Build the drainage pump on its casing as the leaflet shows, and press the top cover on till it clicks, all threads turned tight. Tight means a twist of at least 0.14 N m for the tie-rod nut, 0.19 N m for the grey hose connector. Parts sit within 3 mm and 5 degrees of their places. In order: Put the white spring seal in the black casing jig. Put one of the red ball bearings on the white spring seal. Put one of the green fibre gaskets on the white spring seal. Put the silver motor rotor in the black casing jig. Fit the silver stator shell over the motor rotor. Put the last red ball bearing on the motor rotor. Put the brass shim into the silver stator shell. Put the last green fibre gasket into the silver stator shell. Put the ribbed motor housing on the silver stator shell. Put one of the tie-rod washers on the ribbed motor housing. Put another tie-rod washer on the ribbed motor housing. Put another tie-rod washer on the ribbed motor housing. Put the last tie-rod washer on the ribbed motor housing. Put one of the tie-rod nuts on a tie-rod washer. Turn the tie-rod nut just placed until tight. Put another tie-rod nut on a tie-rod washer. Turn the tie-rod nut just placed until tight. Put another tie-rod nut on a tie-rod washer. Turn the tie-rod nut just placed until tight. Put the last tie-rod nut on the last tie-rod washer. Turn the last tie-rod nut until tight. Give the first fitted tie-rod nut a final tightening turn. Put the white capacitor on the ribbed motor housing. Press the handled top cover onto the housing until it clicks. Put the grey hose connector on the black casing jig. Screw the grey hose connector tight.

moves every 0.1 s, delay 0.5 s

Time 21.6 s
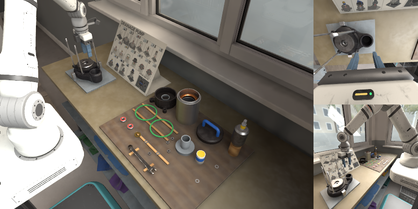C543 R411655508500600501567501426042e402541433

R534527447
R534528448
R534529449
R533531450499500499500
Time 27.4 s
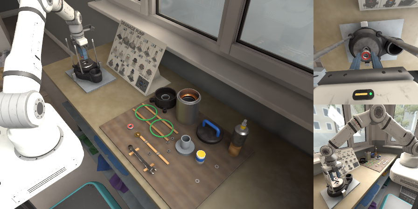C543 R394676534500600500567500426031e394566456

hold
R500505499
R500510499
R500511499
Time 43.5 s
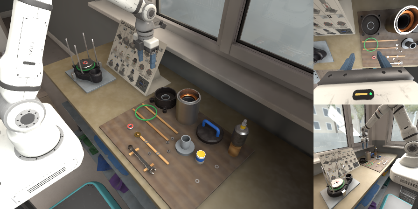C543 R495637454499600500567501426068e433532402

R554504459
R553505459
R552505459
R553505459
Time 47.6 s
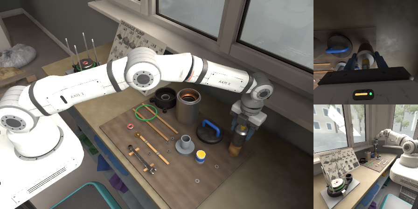C543 R581671386500600500567500426054e491589379

R499482500
R500463500
R499449500
R497445500
R493451503
R480459511
R463467520
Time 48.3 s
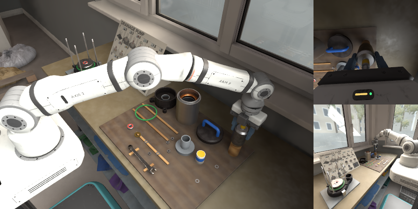C543 R581668386499600500567501426054e490587379

R450473528
R443478532
R442484533
R442486534
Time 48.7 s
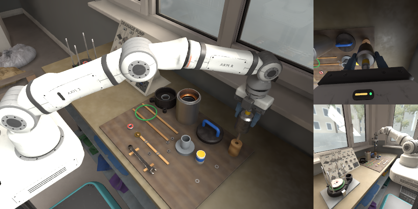C543 R579648387499600500567500426054e485575380

R442489535
R442490536
R442492536
R443493536
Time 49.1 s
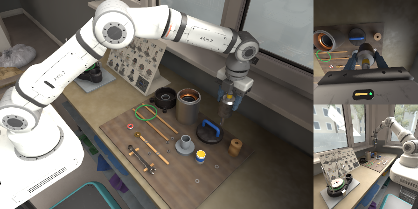C543 R558639399500600500567500426054e467551385

R443495537
R444495539
R444496539
R445497540
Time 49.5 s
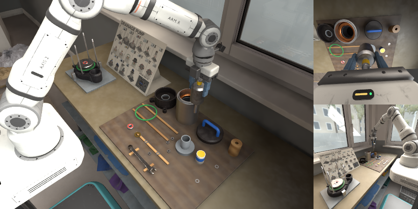C543 R533637415500600500567500426054e450538390

R445497540
R446497541
R446498542
R447499542
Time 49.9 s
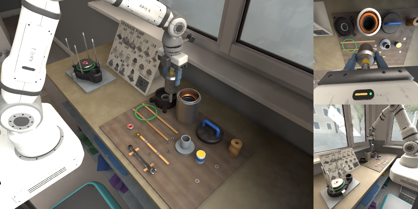C543 R512637429500600500567500426054e439532393

R448499543
R448499543
R448500544
R448500545
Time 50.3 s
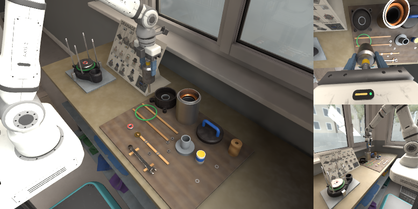C543 R486637448500600500567499426054e425528398

R449500546
R449501546501500501500
R449501546
R450501547
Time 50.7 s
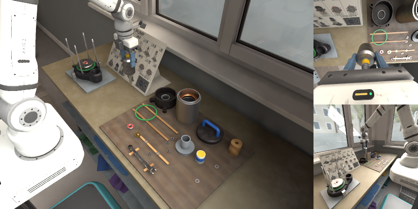C543 R463639466500600499567499426054e418528405

R451502548
R451502548
R451502548
R452502549
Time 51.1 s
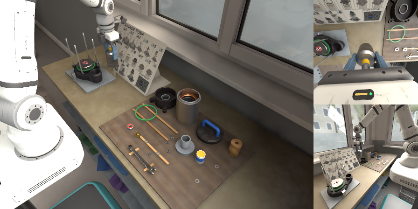C543 R444641483500600500567500426054e413530412

R453503549
R456504547
R463503539
R471501531
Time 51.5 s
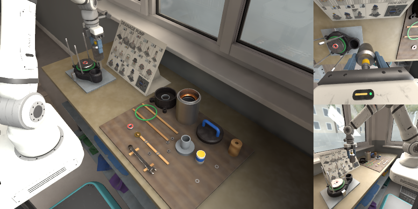C543 R421644506500600500567500426054e405538429

R481500522
R488500515
R494501507
R498500502
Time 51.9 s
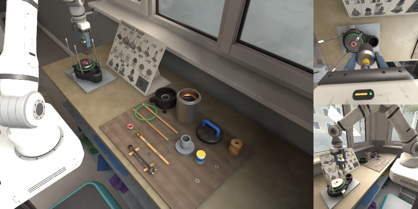C543 R403647523500600500567500426054e399546440

hold
R500496499
hold
hold
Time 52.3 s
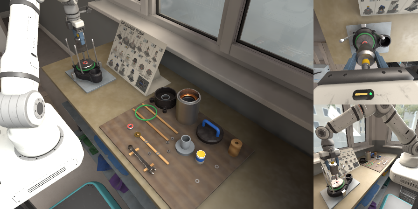C543 R394649534500600500567500426054e395554447

hold
hold
R500494498
hold
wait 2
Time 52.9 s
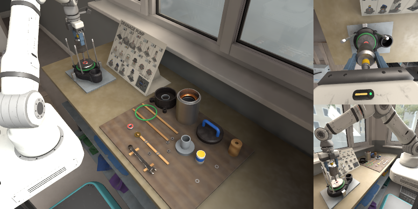C543 R394650534500600500567500426054e395555448

R501502499
R501507498
R501509498
R500504499
R500500498
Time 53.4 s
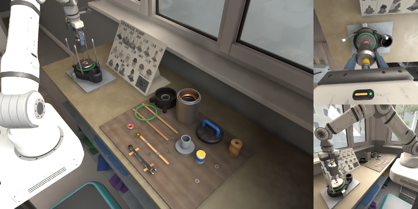C543 R394650534500600500567500426054e395555448

hold
hold
hold
R500501499
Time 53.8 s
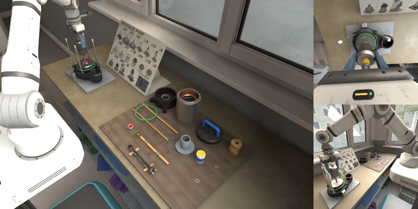C543 R394655534500600500567500426054e395556449

R500507499
R499513499
R499514499
R500514499
R500512499
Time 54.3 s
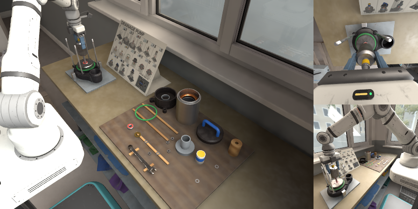C543 R394656534500600500567500426054e395556449

R500509499
R500504499
R500499499
hold
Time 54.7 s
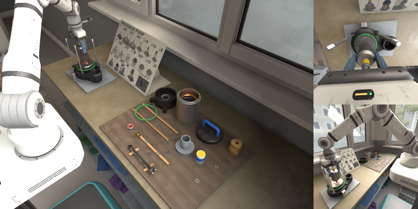C543 R394663534500600500567500426054e395559451

hold
R500497499
R500500499500500500512
hold
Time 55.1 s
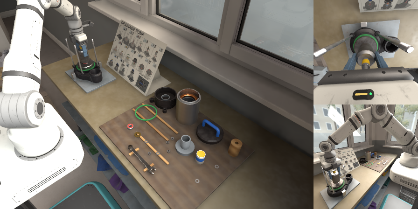C543 R394668534500600500567500426054e395561453

hold
hold
hold
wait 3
R500500500
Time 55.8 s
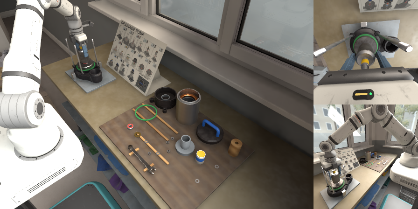C543 R394668534500600500567500426066e395561453

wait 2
R500492500
R500482500
R500467500
R501457499500500500490
R506453496
R514454491
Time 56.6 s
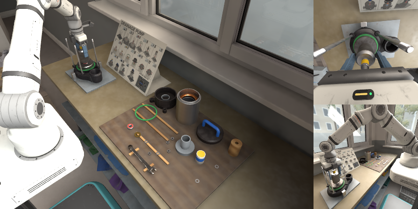C543 R394668534500600500567500426066e395562453

R528460481
R541468472
R551479466
R555487465
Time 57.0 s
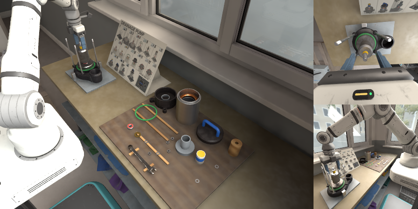C543 R395650533500600500567500426062e395554447

R556494464
R556498463
R556501463
R556503464
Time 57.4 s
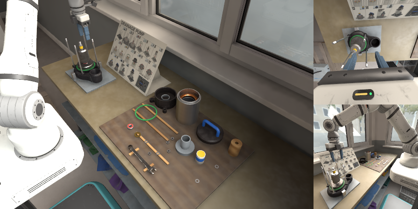C543 R411636522500600501567501426056e402543436

R556505463499501499500
R556507463
R556508463
R556509464
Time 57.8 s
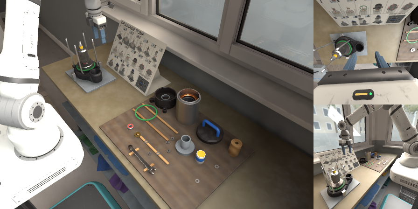C543 R432635508499600501567501426056e409538427

R555510464
R555511464
R556512464
R556513464
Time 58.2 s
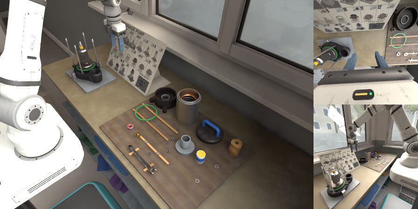C543 R456637492500600500567500425056e418535419

R555514464
R555514464
R555515464
R555516464
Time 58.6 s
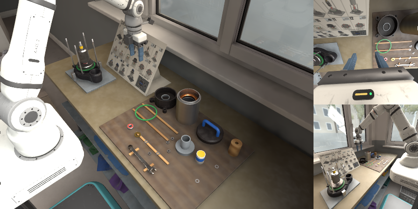C543 R480642476499600500567500426056e428535414

R554517465
R552516466
R546515470
R538514475
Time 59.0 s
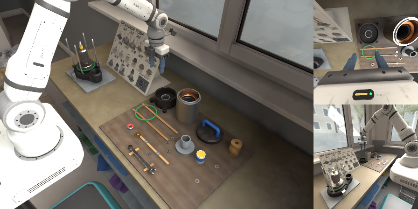C543 R506649459499600500567501426056e444541410

R526511483
R515507490
R506503496
R502500499500500499500
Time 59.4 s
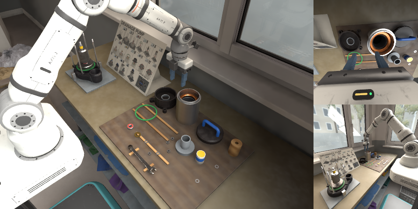C543 R526655445499600500567501425056e455547407

hold
hold
R499500500
hold
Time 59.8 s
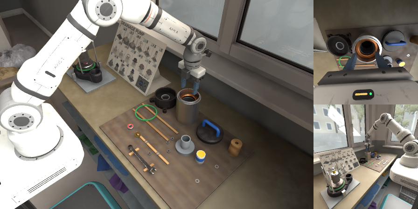C543 R536659439499600500567501425056e463553404

R500504500
R500512499
R500520498
R500524499
R500521500
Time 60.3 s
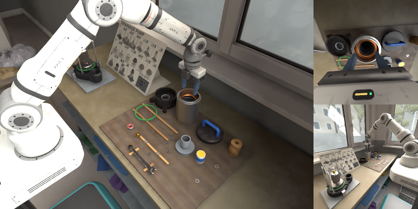C543 R536660439500600500567500426056e464553404

R500514500500499500500
R500508499500499500522
hold
R500500500500501500500
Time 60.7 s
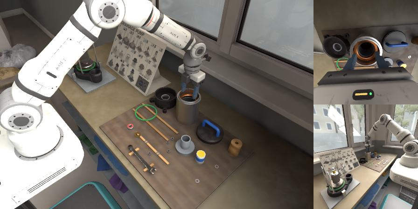C543 R536666438500600500567500426056e465555404

hold
hold
hold
hold
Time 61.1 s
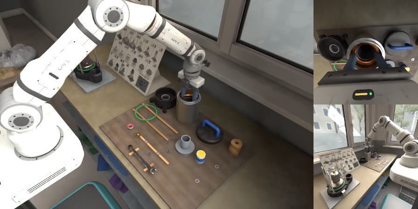C543 R536671438500600500567500426060e467559405

hold
hold
hold
hold
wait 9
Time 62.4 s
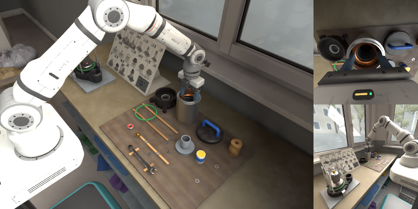C543 R536671438500600500567500426067e468559406

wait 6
R500491500
R500481500
R497462502
R491445505
R478440513
R467444521
R458450528
R453456530
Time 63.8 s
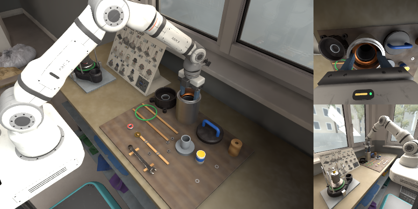C543 R536666439499600500567500425067e465556405

R450461531
R449465532
R448468533
R447470534
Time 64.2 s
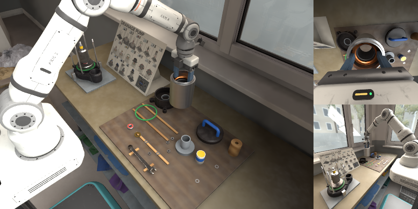C543 R526647445499600499567500425067e456547404

R446471535
R445473535
R446475535
R445477534
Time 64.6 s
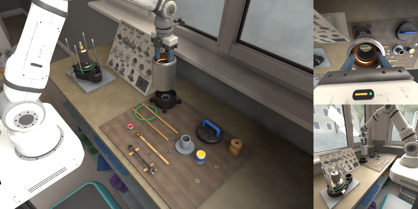C543 R503632461500600499567500425067e437535406

R445478535
R445478535501500500500
R445479536
R445480536
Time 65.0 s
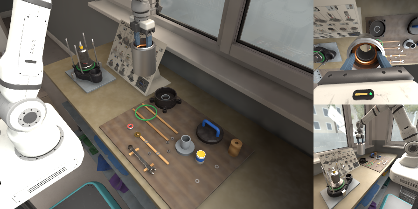C543 R480623476500600499567499425067e425531408

R444482536
R444483536
R444483535
R445484535
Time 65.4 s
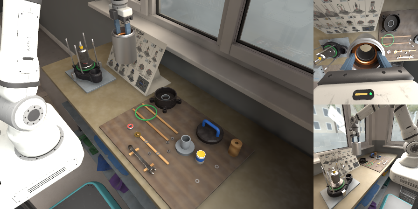C543 R460617490500600499567500425067e418530411

R444485536
R444486536
R446488535
R449490532
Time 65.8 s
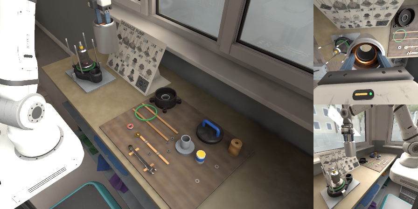C543 R436612506500600499566499425067e411532417

R458492526
R467494520
R478496513
R487498508
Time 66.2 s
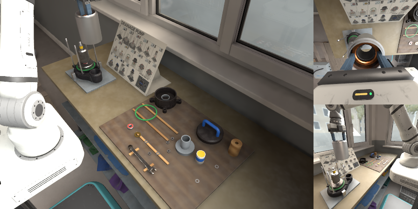C543 R412608522500600499566499425067e403537428

R494499503
R499498499
R500496498
R500494498
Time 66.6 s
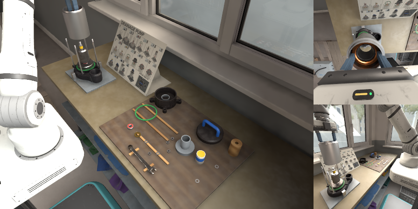C543 R395608533500600500566499425067e395546440

hold
hold
hold
hold
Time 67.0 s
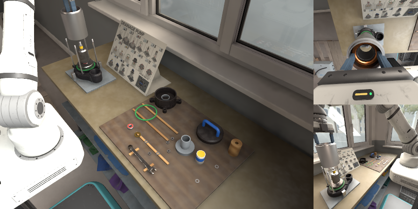C543 R393610534500600500567500425067e394547441

hold
R500494498
R500500497
R500508497
R500517497
R501522497
R501525497
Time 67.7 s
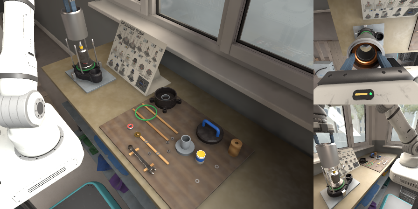C543 R393610535500600500567500425067e394548441

R500524498
R499524498
R499523498
R500519498
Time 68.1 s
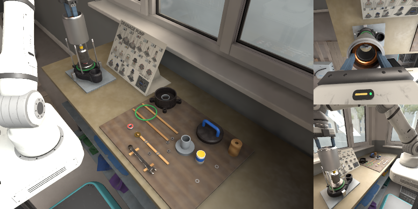C543 R393618534500600500567500425067e394547441

R500513498
R500507498
R500501498
R500497498
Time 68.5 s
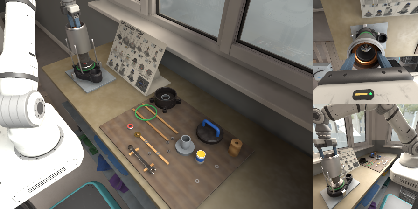C543 R393632534500600500567500425067e394549443

hold
hold
hold
R500500498
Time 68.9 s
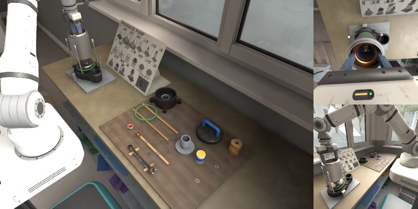C543 R393640534501600500567500425067e394551445

R500507498
R500514498
R500515499
R500516498
R500515499
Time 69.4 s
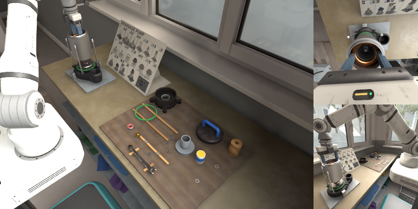C543 R393640534500600500567500425067e394552445

R500513498
R499509499
R499505498
R500502498
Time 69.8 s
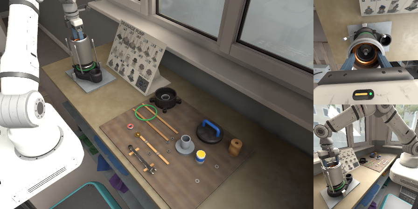C543 R393650534500600500567500425067e394555448

R500502498500500501500
hold
hold
R500502498500500501489
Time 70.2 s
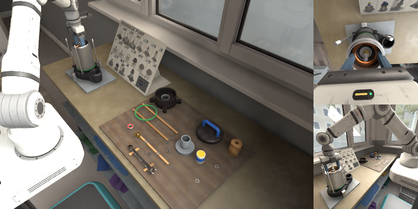C543 R393657534501600500567500425067e394557450

hold
hold
hold
hold
hold
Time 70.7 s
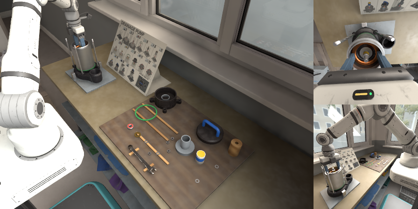C543 R393657534501600500567499425067e394557450

R500499499
R500492499
R500483500500500500486
R500472500
